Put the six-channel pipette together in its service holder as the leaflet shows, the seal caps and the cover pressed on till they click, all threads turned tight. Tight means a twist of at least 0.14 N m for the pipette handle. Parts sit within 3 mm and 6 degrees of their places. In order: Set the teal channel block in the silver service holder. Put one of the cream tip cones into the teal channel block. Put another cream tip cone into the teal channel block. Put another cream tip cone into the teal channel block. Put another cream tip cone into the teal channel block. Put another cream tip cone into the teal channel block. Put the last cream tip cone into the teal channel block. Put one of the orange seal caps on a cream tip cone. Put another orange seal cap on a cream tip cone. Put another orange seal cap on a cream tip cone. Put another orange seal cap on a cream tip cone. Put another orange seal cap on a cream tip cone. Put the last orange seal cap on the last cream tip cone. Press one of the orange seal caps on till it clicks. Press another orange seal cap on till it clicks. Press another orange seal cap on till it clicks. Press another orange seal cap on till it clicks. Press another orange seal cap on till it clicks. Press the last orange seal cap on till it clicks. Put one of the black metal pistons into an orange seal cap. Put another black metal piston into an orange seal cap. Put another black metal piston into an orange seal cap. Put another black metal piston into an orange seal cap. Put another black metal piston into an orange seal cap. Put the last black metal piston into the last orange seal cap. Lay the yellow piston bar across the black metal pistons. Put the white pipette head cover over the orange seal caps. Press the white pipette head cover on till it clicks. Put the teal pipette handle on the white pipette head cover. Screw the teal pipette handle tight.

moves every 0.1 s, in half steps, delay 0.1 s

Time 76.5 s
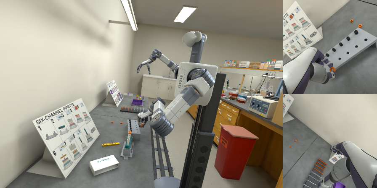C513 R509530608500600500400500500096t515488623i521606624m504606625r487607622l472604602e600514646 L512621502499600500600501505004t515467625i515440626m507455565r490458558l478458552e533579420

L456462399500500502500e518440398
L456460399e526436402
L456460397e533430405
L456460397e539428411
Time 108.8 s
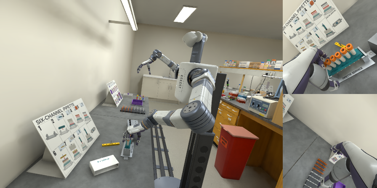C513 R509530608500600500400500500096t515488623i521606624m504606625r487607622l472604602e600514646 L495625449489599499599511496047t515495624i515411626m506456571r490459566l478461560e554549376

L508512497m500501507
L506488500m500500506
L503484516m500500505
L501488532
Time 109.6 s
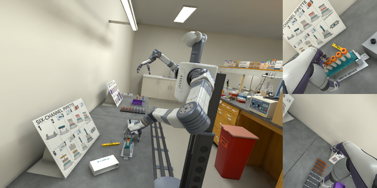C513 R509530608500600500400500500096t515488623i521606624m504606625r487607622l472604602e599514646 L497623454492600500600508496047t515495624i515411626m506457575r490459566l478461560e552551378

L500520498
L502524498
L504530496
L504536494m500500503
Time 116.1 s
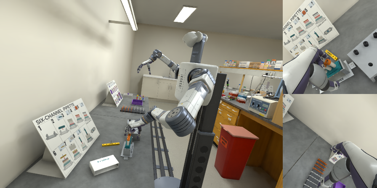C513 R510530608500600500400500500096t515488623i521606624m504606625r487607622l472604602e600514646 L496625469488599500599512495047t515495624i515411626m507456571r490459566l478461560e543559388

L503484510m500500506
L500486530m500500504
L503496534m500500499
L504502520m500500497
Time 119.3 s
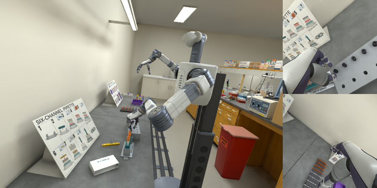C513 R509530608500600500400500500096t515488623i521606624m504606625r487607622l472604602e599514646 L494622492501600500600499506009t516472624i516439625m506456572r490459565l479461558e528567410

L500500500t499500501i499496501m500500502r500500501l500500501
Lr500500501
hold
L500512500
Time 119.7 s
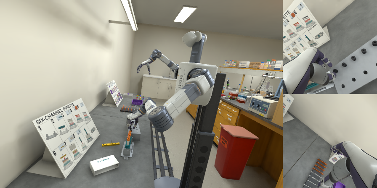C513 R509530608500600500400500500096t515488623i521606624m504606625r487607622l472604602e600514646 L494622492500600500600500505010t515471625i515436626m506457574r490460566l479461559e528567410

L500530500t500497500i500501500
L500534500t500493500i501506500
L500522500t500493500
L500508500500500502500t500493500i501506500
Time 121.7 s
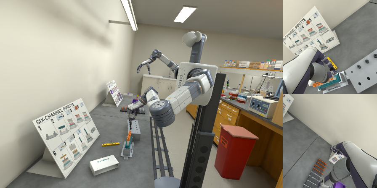C513 R509530608500600500400500500096t515488623i521606624m504606625r487607622l472604602e599514646 L494600481499600500600501505001t515464625i516441626m507455565r490458558l478459552e527557402

L493490382
L495496382
L493502390
L495518410e570454446
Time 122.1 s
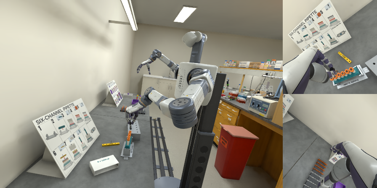C513 R509530608500600500400500500096t515488623i521606624m504606625r487607622l472604602e600514646 L492598458500600500600500505001t515464625i516441626m507455564r490458558l478459552e543547382

L495534436500498500500
L497538468
L499532490
L500520500
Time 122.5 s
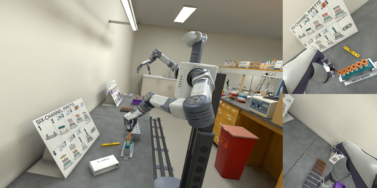C513 R509530608500600500400500500096t515488623i521606624m504606625r487607622l472604602e600514646 L492604447500600500600500506001t515464625i516441626m507455564r490458558l478459552e554541374

hold
hold
hold
L502506502
L502514504
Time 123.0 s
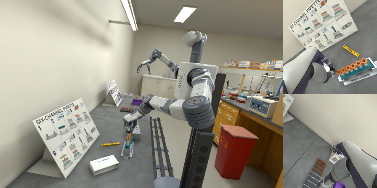C513 R509530608500600500400500500096t515488623i521606624m504606625r487607622l472604602e600514646 L492606447500600500600500506001t515464625i516441626m507455564r490458558l478459552e554542374

L502528502
L500536502
L500536500
L500532500500500502500
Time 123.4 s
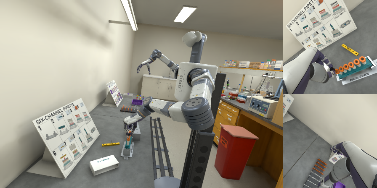C513 R509530608500600500400500500096t515488623i521606624m504606625r487607622l472604602e600514646 L492611447500600500600500506001t515464625i516441626m507455564r490458558l478459552e554545375

L500520500
hold
hold
hold
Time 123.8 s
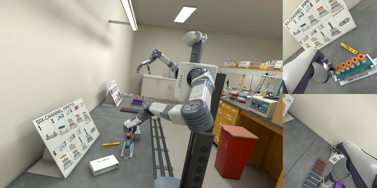C513 R509530608500600500400500500096t515488623i521606624m504606625r487607622l472604602e600514646 L492615447499600500600501506001t515464625i516441626m507455564r490458558l478459552e554547376

Lt501496499i501505499
L500494500t501500500i500501500
L500480500t500502500i500498500
L500466502t499504500i499496500
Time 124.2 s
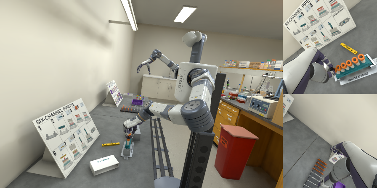C513 R509530608500600500400500500096t515488623i521606624m504606625r487607622l472604602e600514646 L492615447499600500600501506002t515465625i516441626m507455564r490458558l478459552e554547376

L501460518t499506499i499494499m500500502r500500502l500500502
L501464540t500505500m500501505r500501504
L500480572i500498500m500500504l501502505e443526541
L502496598500500498500t501501500m500501506r499500504
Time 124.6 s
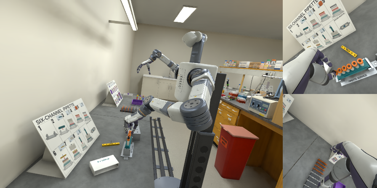C513 R509530608500600500400500500096t515488623i521606624m504606625r487607622l472604602e600514646 L492608451499600500600501506010t514471624i515435625m507455567r490459560l478459554e552546377

L503504612m500501504l500500503
L503506612m499501504r500500502l500500502
L503506612r500500502l500500502e429550594
L503508612e434544602
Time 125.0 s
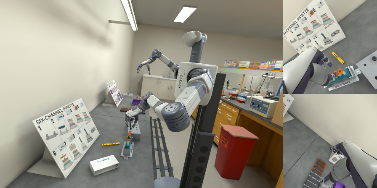C513 R509530608500600500400500500096t515488623i521606624m504606625r487607622l472604602e600514646 L493608471499600500600501506011t515472624i515435626m507457573r490459564l478460558e537556391

L503510610500502500500r500501501e444540603
L502516606r500501501e456538602
L503532584e474534582
L503546560e491530559
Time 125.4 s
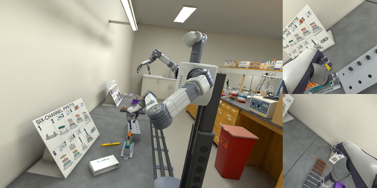C513 R509530608500600500400500500096t515488623i521606624m504606625r487607622l472604602e599514646 L493610494500600500600500506011t515472624i515435626m506457573r490460566l478461559e525565412

L502556530500500500500e507526532
L501554510e511520511
L500534498
L500514498
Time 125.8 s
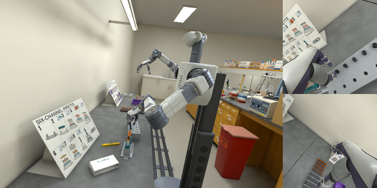C513 R509530608500600500400500500096t515488623i521606624m504606625r487607622l472604602e599514646 L493620502500600499600500506011t515472624i515435626m506457573r490460566l478461559e525570420

hold
hold
hold
L500518500
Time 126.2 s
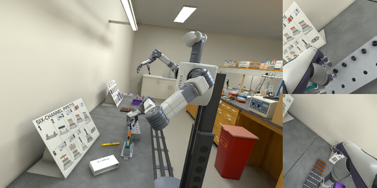C513 R509530608500600500400500500096t515488623i521606624m504606625r487607622l472604602e599514646 L493622502500600500600500505011t515472624i515435626m506457573r490460566l478461559e525571420

L500534500t500495500i500506500
L502532500
L500514500502498500500t500495500i501506500
L500504500t500496500i501506500m500500501
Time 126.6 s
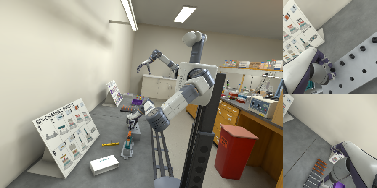C513 R509530608500600500400500500096t515488623i521606624m504606625r487607622l472604602e599514646 L493627502500600500600500505005t515468624i515439626m506457574r490460566l478461559e527572420

Lt500496500i501506500
Lt500497499i500504498
Lt500493497i501508496m500500497r500500497l500500498
Ll501500497
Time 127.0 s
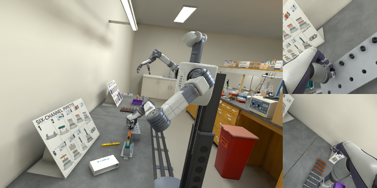C513 R509530608500600500400500500096t515488623i521606624m504606625r487607622l472604602e599514646 L493627502500600500600500506002t515466625i516442626m506457574r490460566l478461559e527573420

Lt500491498i501508498m500500497r500500497
Lt501492498m500500497r500500497l501499498
L500488500m500500497r500500497l500500498
L500468500i501509497m500500497r500500497l500500498
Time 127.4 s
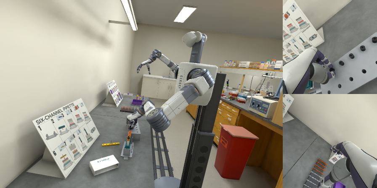C513 R509530608500600500400500500096t515488623i521606624m504606625r487607622l472604602e599514646 L493627502500600500600500506001t515466624i516442626m506457571r490460562l479460556e527573420

L500444500e484478497
L500426500m500500497r500499498l500499498e478470498
L499418490
L498420474
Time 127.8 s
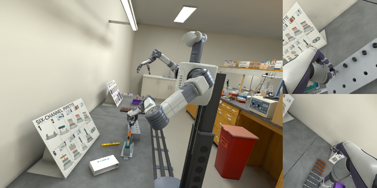C513 R509530608500600500400500500096t515488623i521606624m504606625r487607622l472604602e600514646 L493617502500600501600500506001t515466624i516443626m506456567r490460559l479460554e524569419

L498434450m500499498r500499499l500499499
L498450426
L496462406e529458409
L498472398e540452400
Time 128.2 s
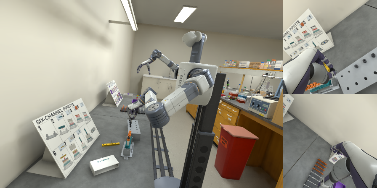C513 R509530608500600500400500500096t515488623i521606624m504606625r487607622l472604602e600514646 L493603493500600500600500506002t515466624i516443626m506455565r490459558l478458552e525563411

L498476394500502500500
L498478394
L496480396
L496486398
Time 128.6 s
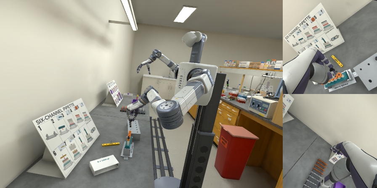C513 R509530608500600500400500500096t515488623i521606624m504606625r487607622l472604602e600514646 L493598472500600501600500506002t515466624i516443626m506455565r490459558l478458552e535553391

L497500410
L499522434
L499540462e530486480
L499550484e512500495
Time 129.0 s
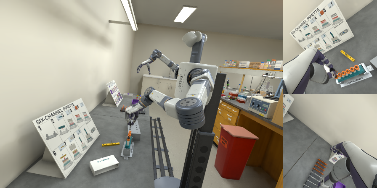C513 R509530608500600500400500500096t515488623i521606624m504606625r487607622l472604602e600514646 L492598454500600501600500506002t515466624i516443626m506455565r490459558l478458552e549545377

L498540496498500500500e504512502
L500522502
L500506502500500500500
L500500500
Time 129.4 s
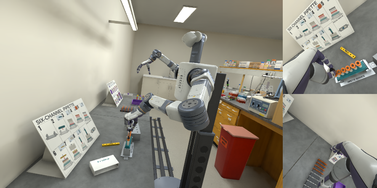C513 R509530608500600500400500500096t515488623i521606624m504606625r487607622l472604602e600514646 L492606452500600500600500505002t515466624i516443626m506455565r490459558l478458552e551546377

hold
L500500500
L498506502500500498500
L498516502498500496500
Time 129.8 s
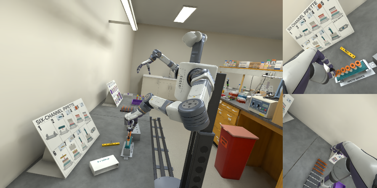C513 R509530608500600500400500500096t515488623i521606624m504606625r487607622l472604602e600514646 L492606452500600500600500505002t515466624i516443626m506455565r490459558l478458552e551546377

L498528500
L500536500
L500538500
L500534500
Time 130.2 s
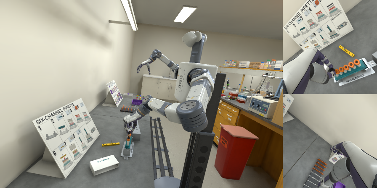C513 R509530608500600500400500500096t515488623i521606624m504606625r487607622l472604602e600514646 L492611452502600499600498505002t515466624i516443626m506455565r490459558l478458552e551549378

L500520500
hold
hold
Lt501494498i501506498r500499500
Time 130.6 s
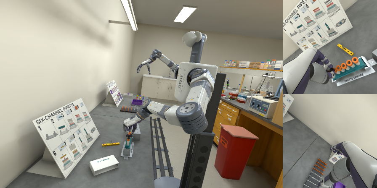C513 R509530608500600500400500500096t515488623i521606624m504606625r487607622l472604602e600514646 L492615452502600499600498505002t515466624i516443626m506455565r490459558l478458552e551551379

L500494500t500498500i500502500
L500480500t500501500i500499500r500501500
L500464504t500503500i500497500r500501500
L500462520t500505500i499495500
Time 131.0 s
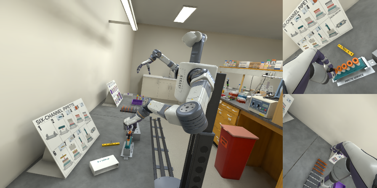C513 R509530608500600500400500500096t515488623i521606624m504606625r487607622l472604602e600514646 L492611452502600499600498505005t515468624i516441626m506455565r490459558l478458552e551549379

L502468544t500506500i499493500m500500502r500500503l500501501e464506523
L500484578t500502500m500503505r500500504l501503503e442530549
L500500604i500498500m500502505r500501503l500501503e428550574
L501512616500500500500m500500503r500500502l500500502e427560592
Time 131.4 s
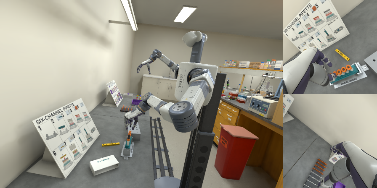C513 R509530608500600500400500500096t515488623i521606624m504606625r487607622l472604602e600514646 L492607463502600499600498505011t515472624i515435626m506457568r490459561l479461554e544552383

L501512618500500502500t500499500m500500502r500500502l500500502e432556602
L501512618i500500499m500500502e440550605
L504512620m500500502r500500502l500500502e447546613
L503514618500500502500m500500502r500500502e455540612
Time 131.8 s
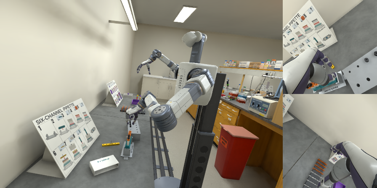C513 R509530608500600500400500500096t515488623i521606624m504606625r487607622l472604602e599514646 L492610487501600499600499505010t515471624i515435625m506457571r490459563l478461557e530563403

L503518612m500500502r500500502l500500502e467534609
L499530592r500500502e481528590
L501542566m500499502l501500501e495524565
L501548534e505520534
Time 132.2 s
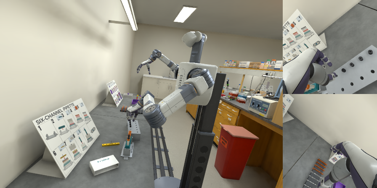C513 R509530608500600500400500500096t515488623i521606624m504606625r487607622l472604602e599514646 L492615508501600499600500506010t515471624i515435625m506457573r490459566l478460559e523570425

L501540510e509514509
L500522500l500501501
hold
L500500500
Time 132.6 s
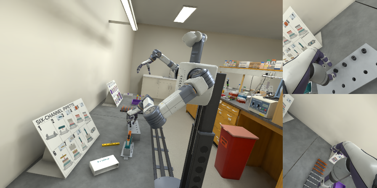C513 R509530608500600500400500500096t515488623i521606624m504606625r487607622l472604602e600514646 L492621511500600499600500505011t515471624i515435625m506457574r490459566l479461559e524573429

hold
hold
L500520500502498500500
L498536500t500495500i500504500
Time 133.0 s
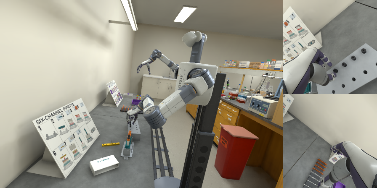C513 R509530608500600500400500500096t515488623i521606624m504606625r487607622l472604602e600514646 L492623511500600500600500506011t515471624i515435625m506457574r490459566l479461560e524574429

L500534500
L500516500t500495500i500504500
Lt500495500i500504500
Lt500495500i500504500
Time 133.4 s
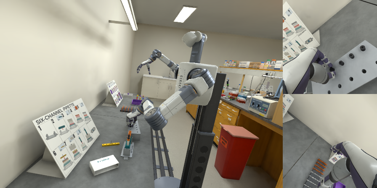C513 R509530608500600500400500500096t515488623i521606624m504606625r487607622l472604602e600514646 L492627511500600500600500506003t515466625i515439625m506456575r490459566l479461560e526575429

Lt500499500i500502500
Lt500496498i500504498m500500499r500500499l500499499
Lt500493497i501507497m500500497r500500497l501500497
Li501506498l501500497
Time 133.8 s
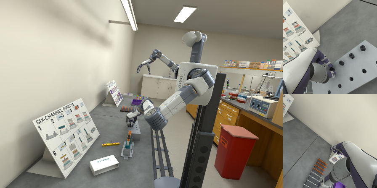C513 R509530608500600500400500500096t515488623i521606624m504606625r487607622l472604602e600514646 L492627511500600500600500506002t515465624i516441625m506456574r490459566l479461559e526575429

Lt501492498m500500497r500500497l501500497
L500490500m500500497r500500497l500500497
L500470500m500500497
L498444500t500494498i501507498m500500497r499500497l500499498e482480499
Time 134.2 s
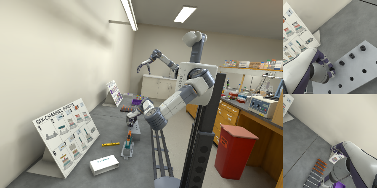C513 R509530608500600500400500500096t515488623i521606624m504606625r487607622l472604602e600514646 L492626511500600500600500506001t515464624i516440625m507456570r491460561l479461555e526575429

L498424500e476474500
L499418490m500500497r500499498l500499499e477470492
L502422472e486472475
L500436444t501493498i501506498m500500497r500499498l500499499e498470448
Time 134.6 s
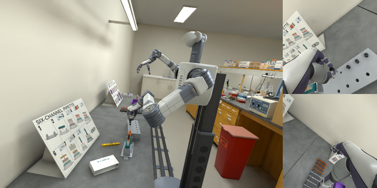C513 R509530608500600500400500500096t515488623i521606624m504606625r487607622l472604602e600514646 L492611510500600501600500506001t515464624i516441625m507456567r490459559l479460553e522571428

L499454418e512470421
L500470398500500500500e526470402
L499480390e540468393
L499484388e550462392
